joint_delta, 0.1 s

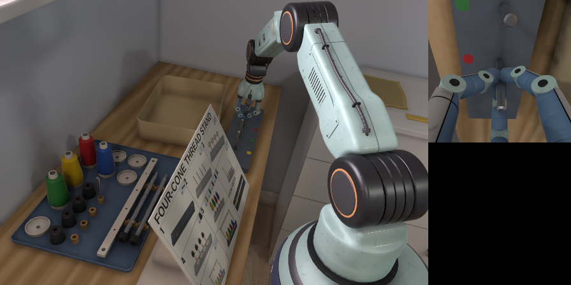R joints 65 60 67 8 48 -43, 261 -594 76, 3 -4 -100, 89 -45 5, 1, tips 0 -7 146, 7 4 146, -9 5 146. Torso joints 305. Base. Camera 185 462 751, 13 -78 -61, -96 -24 10

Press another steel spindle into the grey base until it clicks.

R499513494501494500516t499517490i474490481m526486479 B500500500
